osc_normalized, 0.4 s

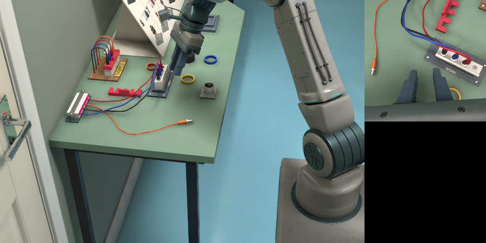R 482 -345 87, 31 28 -91, 51 -85 -9, 24. Base. Camera 200 1034 1066, 15 -75 -64, -99 -17 -3

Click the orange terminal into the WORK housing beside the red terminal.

[-0.084, 0.282, 0.007, -0.195, 0.382, -0.070, 0.57, 0.000, 0.000, 0.000]
